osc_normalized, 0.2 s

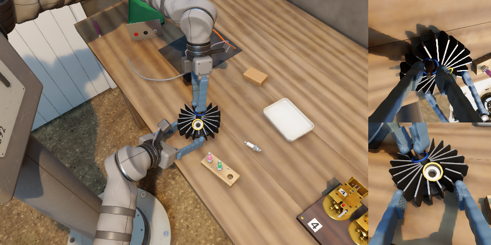R 443 84 28, 53 62 -57, 76 -65 0, 80. L 490 163 64, -10 -36 -93, 25 -91 33, 20. Camera 498 -369 768, -7 56 -83, 99 -6 -12

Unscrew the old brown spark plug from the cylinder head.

[0.000, 0.000, 0.000, 0.000, 0.000, 0.000, -0.12, 0.000, 0.000, 0.000, 0.000, 0.000, 0.007, 0.67]
